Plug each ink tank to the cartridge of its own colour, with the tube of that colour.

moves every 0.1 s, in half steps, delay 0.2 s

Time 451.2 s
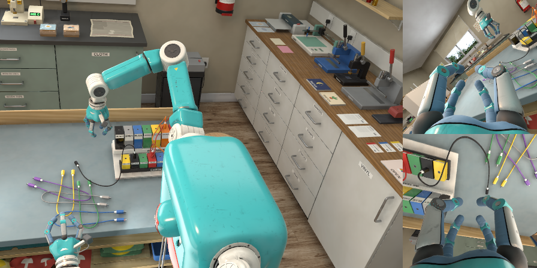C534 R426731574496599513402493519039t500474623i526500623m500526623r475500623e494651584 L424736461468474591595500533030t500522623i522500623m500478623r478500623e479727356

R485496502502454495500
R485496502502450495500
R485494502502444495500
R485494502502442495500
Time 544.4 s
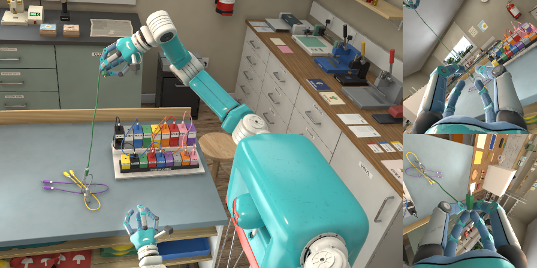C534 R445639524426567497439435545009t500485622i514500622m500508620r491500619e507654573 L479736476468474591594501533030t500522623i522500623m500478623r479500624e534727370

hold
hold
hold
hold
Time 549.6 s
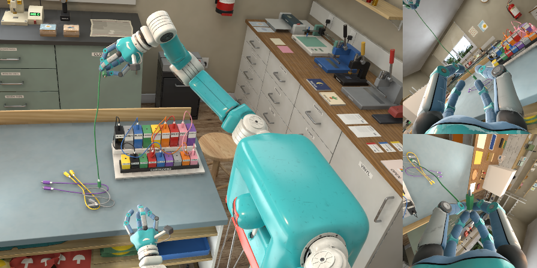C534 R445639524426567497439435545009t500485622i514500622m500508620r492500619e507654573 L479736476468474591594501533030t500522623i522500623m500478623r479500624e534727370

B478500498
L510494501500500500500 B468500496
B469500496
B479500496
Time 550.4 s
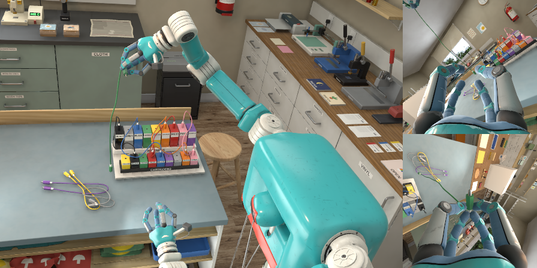C534 R457640529426567498439435546009t500485622i514500622m500508620r492500619e521654577 L491736480469474592595500532030t500522623i522500623m500478623r479500624e546727373

R514492504
hold
hold
hold
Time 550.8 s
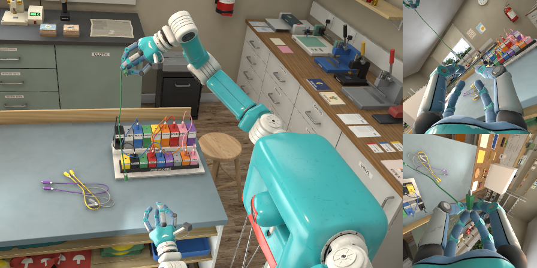C534 R459639529426567498440435546009t500485622i514500622m500508620r492500619e521654577 L492736480469474592595501532030t500522623i522500623m500478623r479500624e546727373

hold
B500500500
hold
R503500501
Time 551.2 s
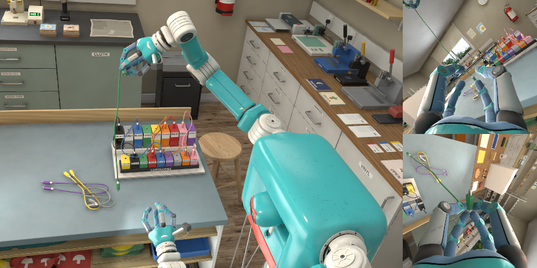C534 R459639529426567498440435546009t500485622i514500622m500508620r492500619e521654577 L492736480469474592595501532030t500522623i522500623m500478623r479500624e546727373

R518506508502500499500e514498517
R538516518502502496500e529496532
R561530527506502494500e541502544
R580544535507504492500e548510553
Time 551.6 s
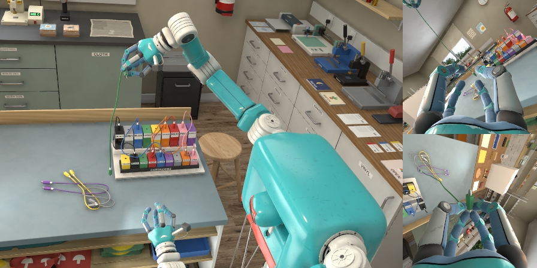C534 R462641531427568499439435546009t500485622i514500622m500508620r492500619e524654580 L492736480469474592595501532030t500522623i522500623m500478623r479500624e546727374

R587550540507504489500e557510555
R585558537508504486500
R569574521505502481500
R544588500500500475500
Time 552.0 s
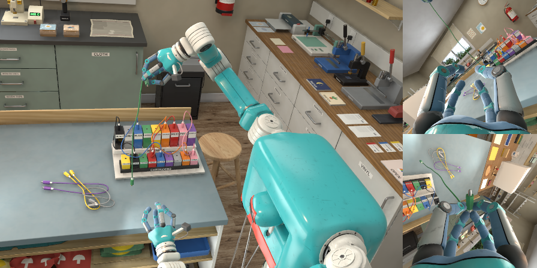C534 R482655539433574505435438543009t500485622i514500622m500508620r492500619e536656592 L492736480469474592595501532030t500522623i522500623m500478623r479500624e546727373

R515598482496500468500
R493600472495500466500 L499496503
R482602469497500467500 L494492522
R481604474500500468500 L486486545
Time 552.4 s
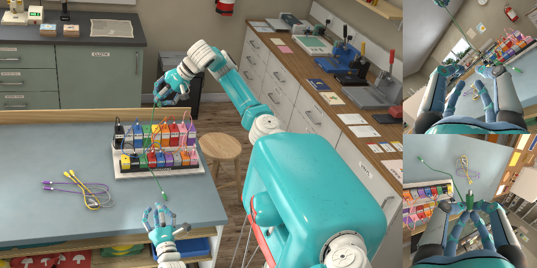C534 R484677535452588503422456545009t500485622i514500622m500508620r492500619e537660594 L492736481469474592595501532030t500522623i522500623m500478623r479500624e546727374

R479606487507502468500 L478476575
R477608497514504469500 L472470596
R476606502520504470500e453538469 L469470600500502500500
R476604502521504472500e454532464 L472472589
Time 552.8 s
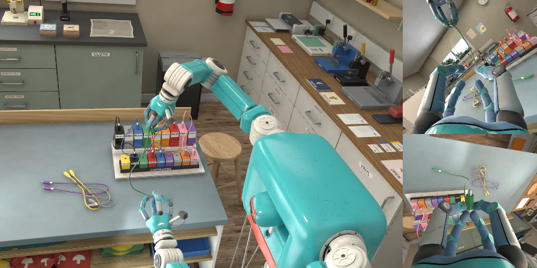C534 R480701533474596511415472544009t500485622i514500622m500508620r492500619e527668590 L487731498470474592595501531030t500522623i522500623m500478623r479500624e541725388

R483592494520504475500e459522464 L480476566
R489574485514502480500e463518463 L488484544
R501542477508502491500 L496490521
R509518474
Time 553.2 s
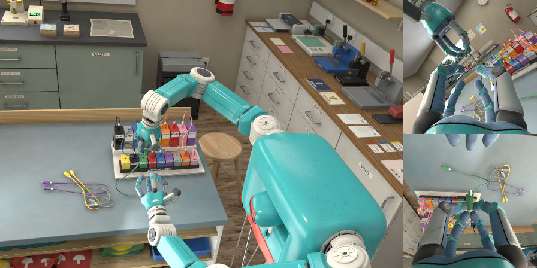C534 R476721531492597524412482543009t500485622i514500622m500508620r492500619e518674582 L482727511470474592595500531030t500522623i522500623m500478623r479500624e539720405

R508502482500500500500e491498489
Re498494497
hold
hold
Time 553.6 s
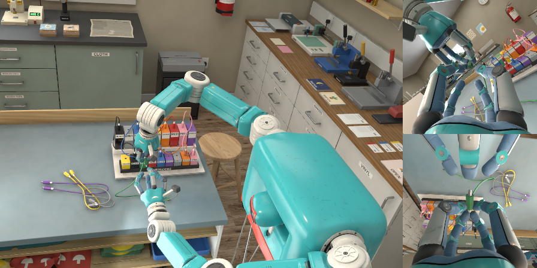C534 R477722528492597525412482543009t500485622i514500622m500508620r492500619e516674579 L482727511470474592595500531030t500522623i522500623m500478623r479500624e539720406

R510502481506500503500e487488477 L500498500
R516506459514500504500e475484459 L499498498
R515506454511500503500e475480457 L499498498
R513506463e484482468
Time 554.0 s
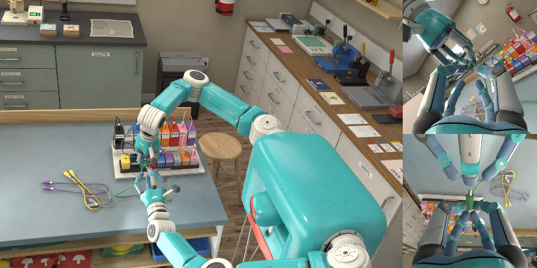C534 R479723522490595530412478542009t500485622i514500622m500508620r492500619e513673575 L482727511470474592595500531030t500522623i522500623m500478623r479500624e539720406

R510504478
R506502487 Lt500496500i496500500m500503500r505500499
Lt500495500i495500500m500504500r506500499
R503498498 Lt500495500i495500500m500501501r506500500
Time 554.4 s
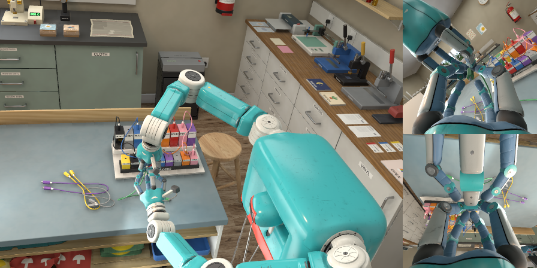C534 R480724518490595531412477542009t500485622i514500622m500508620r492500619e510670570 L482727511470474592595500531029t500521623i521500623m500478623r479500624e539720406

Lt500495500i495500500m500499500r505500500
Lt500495500i495500500m500498500r505500500
Lt500495500i495500500r506500500
Lt500494500i495500500r505500500
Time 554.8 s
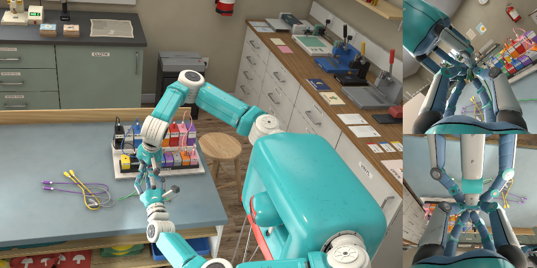C534 R481724518490595531412477542009t500486622i514500622m500508620r492500619e510671570 L482727511470474592595500531023t500515624i515500623m500479623r486500623e539720406

Lt500494500r506500500
Lt500498499i497500499m500502500r503500499
Lt500495496i490500495m500508497r509500495
Lt500490494i484500491m500514494r515500491
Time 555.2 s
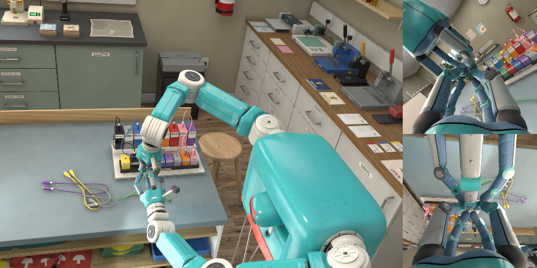C534 R480724518490595531412477542009t500486622i514500622m500508620r492500619e510671570 L482727511470474592595500531020t500512625i513500624m500478623r489500625e539720406

Lt500488493i482500489m500515493r518500489
Rt500510495 Li482500489m500510495r517500489
Rt500507497i490500495m500496498r504500498 Lt500490494m500505497
Rt500500499i499500499m500505502r495500502 Li483500490m500505498
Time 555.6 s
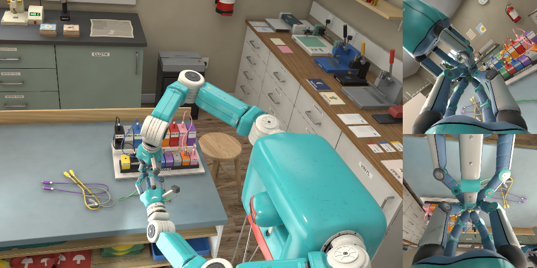C534 R481724518490595531412477542009t500486622i514500622m500508620r492500619e510671570 L482727511470474592595500531008t500510623i512500623m500489619r490500623e539720406

Rt500495500i505500501m500511503r489500503 Lr516500490
Rt500495501i506500501m500512504r488500504
Rt500495501i506500501
R503498501497500499500t500495501i507500501m500507501r493500501 Lt500492496i485500492m500502499r514500492
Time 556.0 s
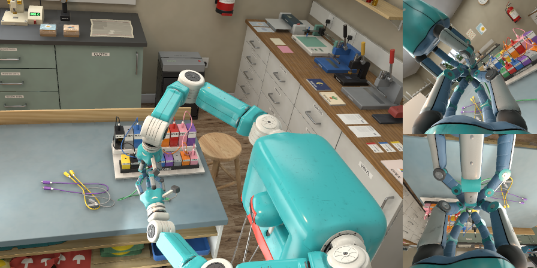C534 R481724518490595531412477542021t500482623i518500623m500516622r484500622e510671570 L482727511470474592595500531008t500510622i512500623m500489619r490500623e539720406

R500496504484500495500t500496500i508500501 Lt500494497i488500494m500499500r512500494
R498496508467500491500 Li488500493r512500493
R497496515449500483500i506500500 Li487500493m500501500
R496496518434500478500i502500500
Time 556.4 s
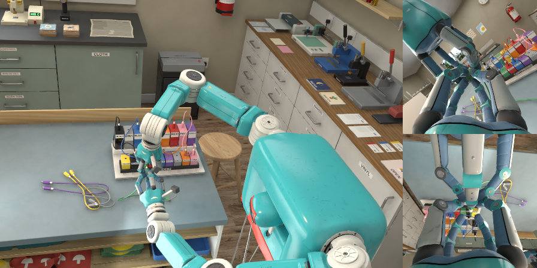C534 R480725518494598519411486544032t500477623i524500623m500523623r477500623e513671575 L482727511470474592595500531009t500511623i512500623m500488619r490500623e539720406

R497496520427500477500i498500500 L503498501
R496496518427500477500i497500500
R496498514427500477500
R498500508427500477500
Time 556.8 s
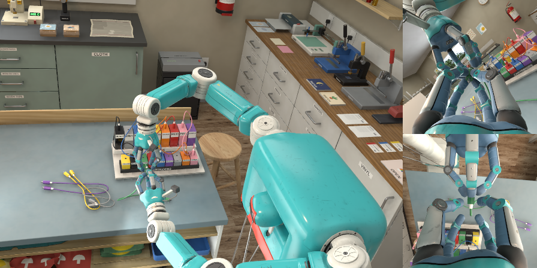C534 R480724521511594468412524541033t500476623i525500623m500523623r477500623e525676590 L482727511470474592595500531009t500511623i512500623m500488619r490500623e539720406

R499504503427500477500i499500500e522540522
R502506496427500477500
R503506494430500478500
R505508493436500481500e505586502
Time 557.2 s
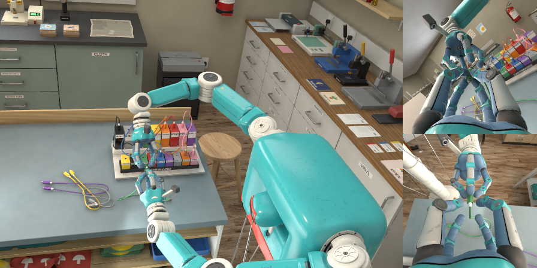C534 R480725520526555421421559515033t500476623i524500623m500523623r477500623e531685595 L482727511470474592595500531009t500511623i512500623m500488619r490500623e539720406

R506508487453500485500e505582497
R508506482473500490500t500504500i495500500m500496500r504500500e503560494
R507500484489498497500t500505500m500495500r505500500e502532495 Lm500502499
Rt500505500i494500500m500495500r505500500
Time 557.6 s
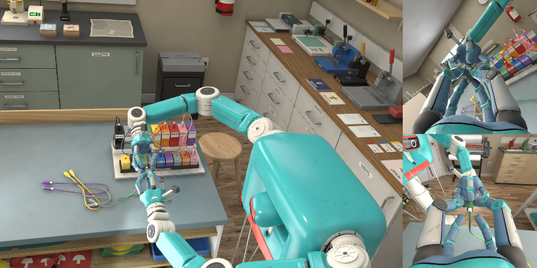C534 R480726518529527408427568497032t500477623i523500623m500523623r477500623e531700595 L482727511470474592595500531009t500511623i512500623m500488619r490500623e539720406

R503498501500500500500t500505500i494500500m500495500r505500500
Rt500505500i494500500m500495500r505500500
Rt500505500i494500500m500495500r505500500
Rt500505500i494500500m500494500r505500500
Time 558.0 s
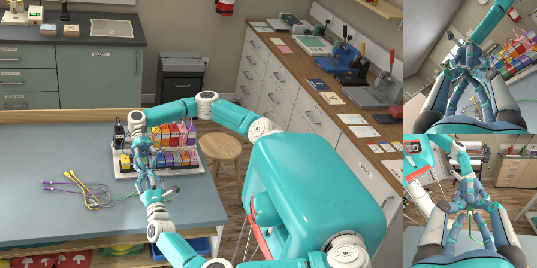C534 R481726517530526408427568496018t500485623i515500624m500516623r484500623e531702595 L482727511470474592595500531009t500511623i512500623m500488619r490500623e539720406

Rt500505500i494500500m500494500r505500500
Rt500505500i498500499m500494500r505500500
Rt500500499m500499500r506500500
Rt500504497i492500496m500493496r505500497 Lt500495497i487501493m500503498r512501494
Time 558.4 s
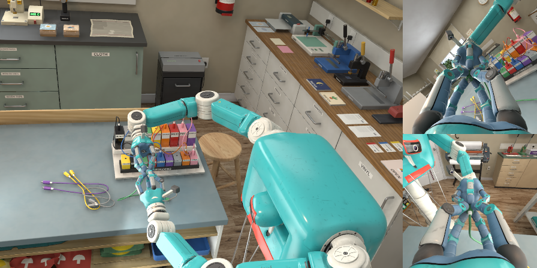C534 R481726517530526408427568496010t500489624i512500624m500512625r488500624e531702595 L482727511470474592595500531009t500511623i512500623m500488619r490500623e539720406

Rt500508495i486500493m500487492r511500493
Rt500509495i484500492m500486492r511500492
Ri486500493m500488493
Rt500508496r511500494
hold
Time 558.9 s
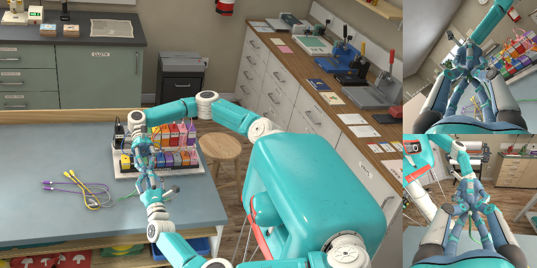C534 R481726517530526408427568496008t500489623i511500623m500511623r489500623e531702595 L482727511470474592595500531009t500511623i512500623m500489619r490500623e539720406

hold
Rt500514492i477500486m500479487r520500488 Lt500497499i493501497m500501500r506501497
R501496502t500523484i467500473m500468474r531500475e502510499 L502496499t500501500i499500500m500501500r501500500
R496488518t500526481i463500467m500464468r535500470e502512499 Lt500502500i502500500m500498500r499500500
R489480541r534500470e503508501 Lt500503500i503500500m500497500r497500500
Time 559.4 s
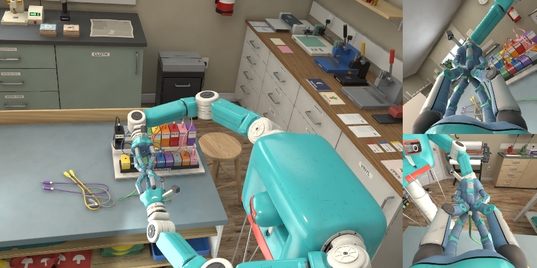C534 R481726517530526408427568496007t500490622i510500623m500510623r490500622e532702594 L482727511470474592595500531010t500512623i513500624m500489619r489500623e539720406

R481476568511500503500t500525481m500464468e506504503 Lt500503499i504500499m500495500r497500499
R481482589525500507500e504486507 L502500496t500508500i508500500m500490502r490500500
R485498598544502512500 L509502479i507500500m500491503
R488516601560502517500 L518510455m500494503
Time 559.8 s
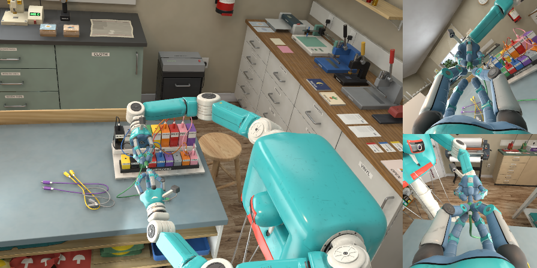C534 R477723531529534411426567502006t500491622i510500623m500510623r490500622e533702595 L482727511470474592595500531019t500517623i517500623m500484619r485500623e539720406

R491526602567502517500 L526518425m500499502
R490528600566504520500t500528477i461500461m500461462r537500464 L532524403t500501500m500500501
R492530599566504520500t500530473i458500454m500459455r540500457 L534526402501502497500m500500501
R491534597566504520500t500532469i457500448m500458449r541500451 L531522413
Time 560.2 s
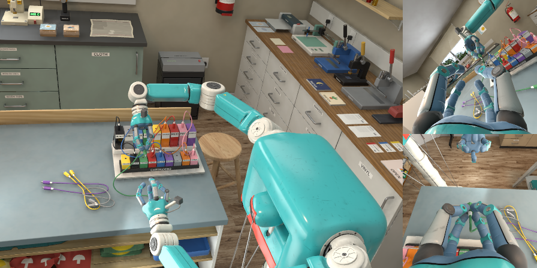C534 R474730557518579441418545535006t500491622i509500623m500510623r490500622e536690599 L488732493470474592595500531030t500522623i522500623m500478622r478500623e541725389

R490542595564504519500r541500452 L523516436
R491550593558502518500t500532470 L516510456
R491556581547500515500 L509502479
R492554567538500511500t500529474i459500455m500459455r539500458 L503500494
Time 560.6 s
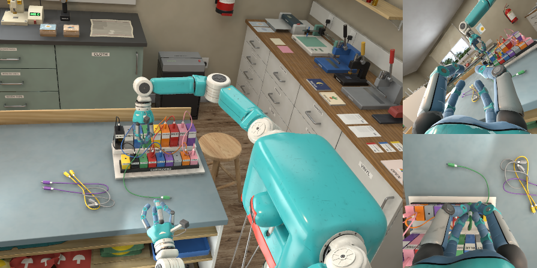C534 R472739575507597477415517550005t500491622i509500623m500510623r490500622e540685601 L492736481470474592595499531030t500522623i522500623m500478623r478500623e545726374

R494544547527500508500t500529475i459500456m500459456r539500459
R498528529516500505500t500525481i463500466m501464466r534500469
R499512514508500502500t500524482i464500468m501464468r534500471
R500502504i464500467r534500470
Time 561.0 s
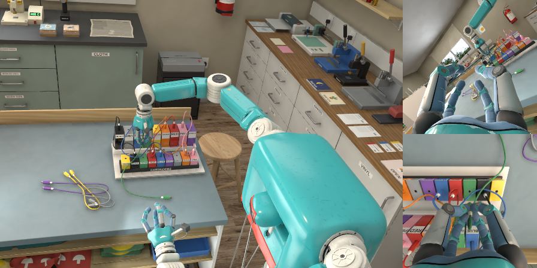C534 R470749587501600499414501551006t500491622i509500623m500510623r490500622e540686602 L492736480470474592595499530030t500522623i522500623m500478623r478500623e545726373

hold
hold
R511502480501500502500
R519510461499500503500
R518524467
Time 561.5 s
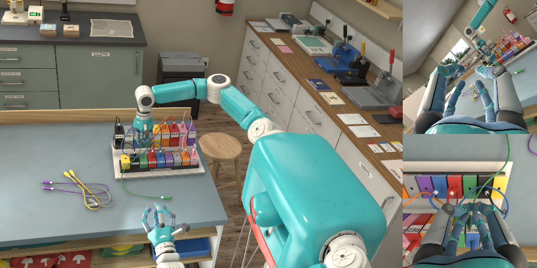C534 R470750586500600500414500551006t500491622i509500623m500510623r490500622e541686602 L492736480470474592595499530030t500522623i522500623m500478623r478500623e545726374

R509534483
R497526499
R488508507
R484498509
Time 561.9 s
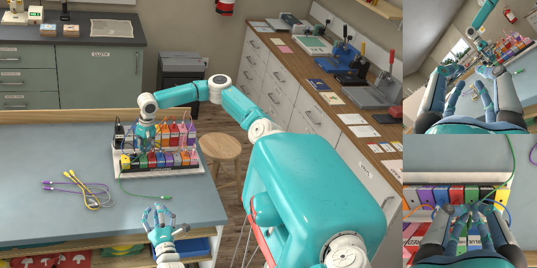C534 R472757582499600500414500551006t500491622i509500623m500510623r490500622e541688602 L492736480470474592595499530030t500522623i522500623m500478623r478500623e545726374

R489498509
R500498500
R511496491
R514498492
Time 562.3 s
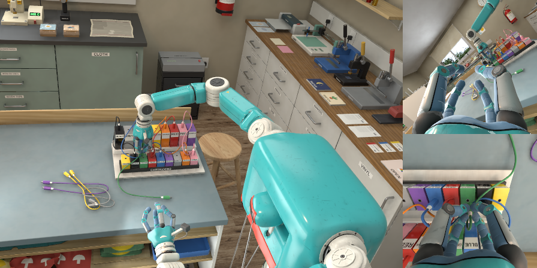C534 R470757583499600499414500551006t500491622i509500623m500510623r490500622e539690601 L492736480470474592595499530030t500522623i522500623m500478623r478500623e545726374

R508500498
R504504502
R500506504
R502510503
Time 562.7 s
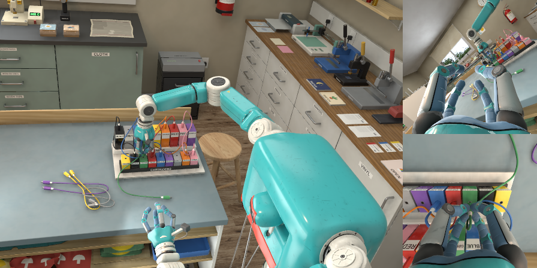C534 R471757582499600500414500551006t500491622i509500623m500510623r490500622e540689602 L492736480470474592595499530030t500522623i522500623m500478623r478500623e545726374

R503514501501500497500
Rt500527478i461500461m501461461r537500464
Rt500530474i458500454m501459454r539500458
Rt500532470i457500448m501457448r541500452
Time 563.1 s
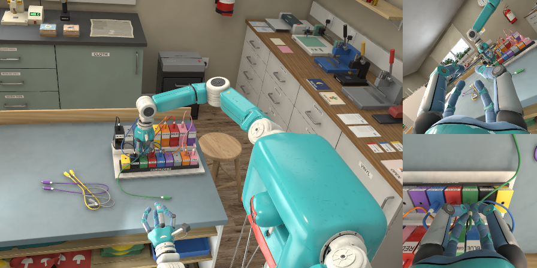C534 R471758582500600500414500552006t500491622i509500623m500510623r490500622e540690601 L492736480470474592595499530030t500522623i522500623m500478623r478500623e545726374

hold
R504512502m501458449r541500453
R504520502i457500449e494502497
R505528504500500496500 Le503504501
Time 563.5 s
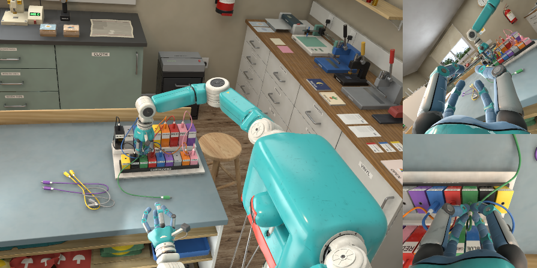C534 R471759582500600500414500552005t500491622i509500623m500510622r490500622e540690601 L492736480470474592595499530030t500522623i522500623m500478623r478500623e545726374

R507532505
R507538505
R507538505500500496500
R506530506i457500449m500458451r541500453
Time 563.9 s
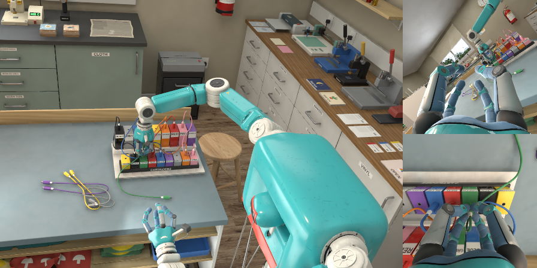C534 R471760582500600499414501552005t500491622i509500623m500510622r491500622e539691601 L493736480470474592595499530030t500522623i522500623m500478623r478500623e545727374

hold
R506530506502500495500
hold
hold
R505522504501500497500
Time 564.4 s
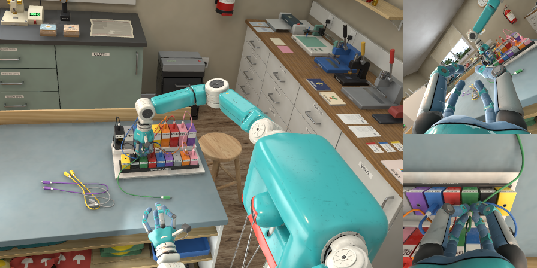C534 R471760582501600500414501552005t500491622i509500622m500509622r491500621e539691601 L493736480471474592595499530030t500522623i522500623m500478623r478500623e545726374

R504512502
R503504501500500500500
R502496499
R502494499
Rt500531473i458500453m500459455r540500457
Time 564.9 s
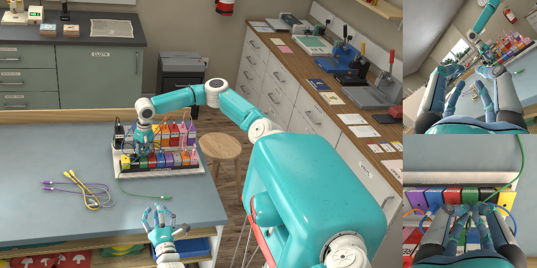C534 R471760582501600500414501552005t500491622i509500623m500510622r490500622e539690601 L492736480470474592595499530030t500522623i522500623m500478623r478500623e545727374

Rt500528476i460500459m500461461r538500462
Rt500529476i460500458m500461460r538500461
Rt500524482i465500469m500465470r533500471
R502496499t500509495i485500492m500486492r514500492
Rt500499500i501500500m500501500r499500500
Rt500498500i502500500m500502500r499500500
Rt500497499i502500499m500502499r498500499
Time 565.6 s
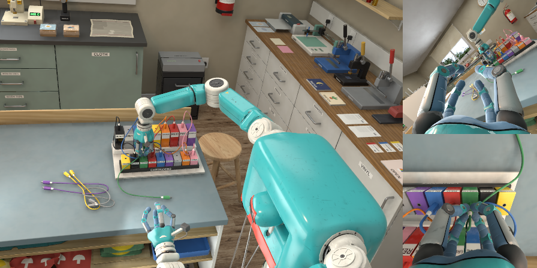C534 R471760582501600500414501552010t500489623i511500624m500512623r488500623e539690601 L492736480470474592595499530030t500522623i522500623m500478623r478500623e545726374

Rt500497499i503500499m500503499r497500499
Rt500494500i508500500m500507500r494500500
Rt500495501i507500500r493500500
Rt500496501r496500501
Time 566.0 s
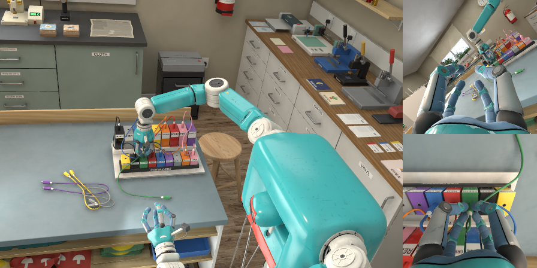C534 R471760582501600500414501552019t500484622i516500623m500516623r484500622e539690601 L492736480470474592595499530030t500522623i522500623m500478623r478500623e545726374

Ri502500500m500502500r498500501
R501496502t500495501i505500500m500505500r495500501
R503478501t500493500i507500500m500507500r493500500
R503454501t500494500m500506500r494500500
R502426499505500502500
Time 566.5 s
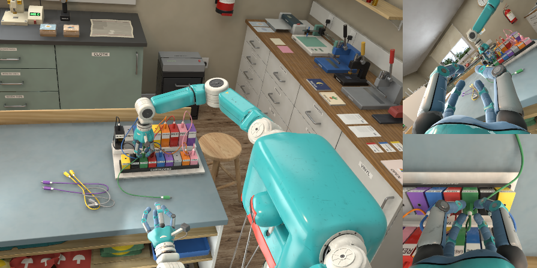C534 R471758582501600500414501552031t500478623i522500623m500522623r478500623e540690601 L492736480470474592595499530030t500522623i522500623m500478623r478500623e545726374

R502406499512500505500
R502406499515500505500
R502416499516500505500
R502436499514500504500
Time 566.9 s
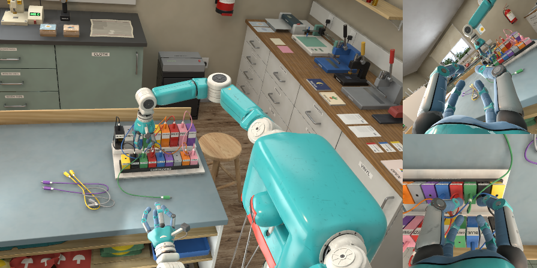C534 R471743582499600506414496552038t500475623i526500623m500526623r475500623e541682602 L492736480470474592595499530030t500522623i522500623m500478623r478500623e545726374

R502456499508500502500
R503478501505500502500
R503492501
hold
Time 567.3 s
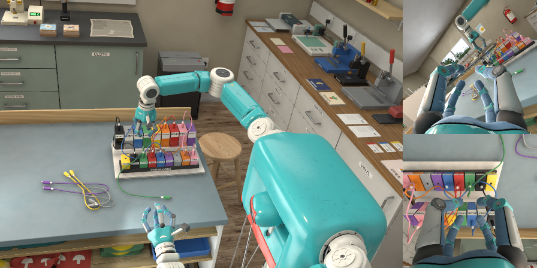C534 R471731582496599514415490551038t500475623i526500623m500526623r474500623e541679601 L492736480470474592595499530030t500522623i522500623m500478623r478500623e545726374

hold
R507510484494488497500
R518526467489472493500
R530544448486452492500
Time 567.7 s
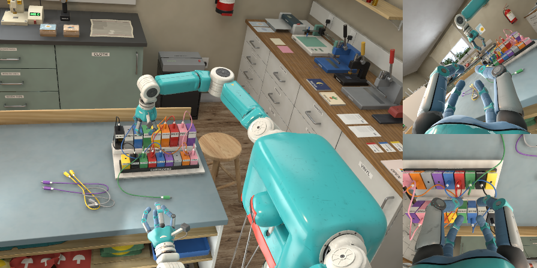C534 R472732581497599513413491548038t500475623i526500623m500526623r474500623e541679601 L492736480470474592595499530030t500522623i522500623m500478623r478500623e545726374

R537556431482436492500
R542564421484428493500e498518501
R543568418491426496500e492526498
R545568417497426499500e485536495
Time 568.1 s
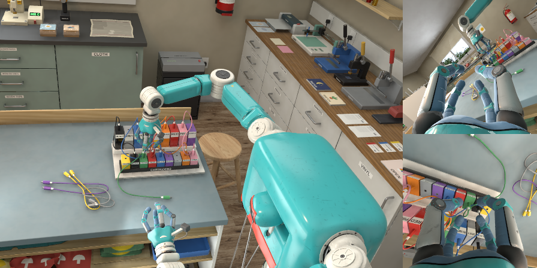C534 R479744566500600501400500506038t500475623i526500623m500526623r474500623e542682602 L492736480470474592595499530030t500522623i522500623m500478623r478500623e545726374

R545568417500426500500e477544488
R539560423500432500500e476546486
R534554430499438498500e475542484
R528540447499454498500e480534486
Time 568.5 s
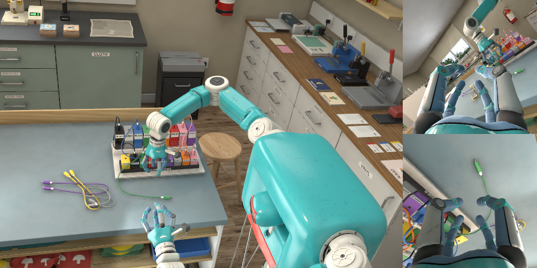C534 R488759548500600500412500453038t500475623i526500623m500526623r474500623e538691600 L492736480470474592595499530030t500522623i522500623m500478623r478500623e545726374

R520526466498470501500
R512512484498486501500
R504502495500496500500
hold
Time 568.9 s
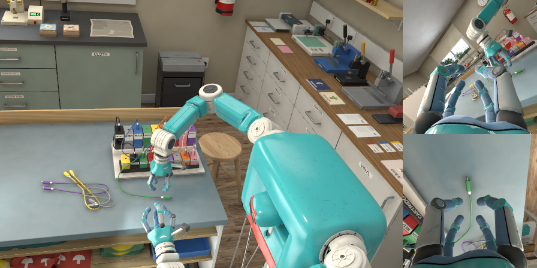C534 R492766540500600499426499432038t500475623i526500623m500526623r474500623e535696598 L492736480470474592595499530030t500522623i522500623m500478623r478500623e545726374

hold
hold
R505512502503494505500
R508530502504488511500
